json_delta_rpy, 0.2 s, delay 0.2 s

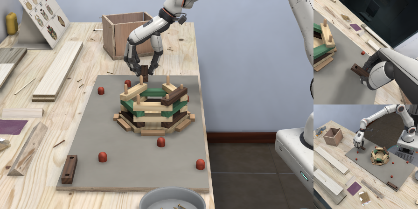R 535 -456 82, 0 0 -100, 99 -12 0, 21, tips 22 47 175, 29 90 178, 6 89 177, -18 88 172, -39 89 155. Base. Camera 829 1246 736, -18 -89 -42, -98 20 -1

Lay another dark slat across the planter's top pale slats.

{"arm": {"position": {"x": 12.6, "y": 38.6, "z": 25.2}, "rotation": {"roll": 0.0, "pitch": -0.2, "yaw": 3.9}, "grip": 0.05}}
